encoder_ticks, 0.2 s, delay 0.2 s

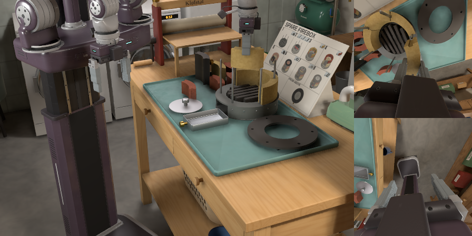R joints -13 3 30 121 0 26 13, 327 -125 303, 0 0 -100, 0 -100 0, 94. L joints 33 31 15 99 0 35 1, 400 411 279, 0 0 -100, 56 -83 0, 31. Torso joints 920. Base. Camera 1361 -828 792, -66 61 -45, 69 72 -4
1896,2080,2394,3424,2047,2342,2201,94,2426,2398,2219,3176,2052,2443,2057,31,920,0,0,2048

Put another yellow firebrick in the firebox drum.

1896,2080,2394,3424,2047,2342,2201,94,2426,2424,2238,3170,2054,2402,2055,0,920,0,0,2048
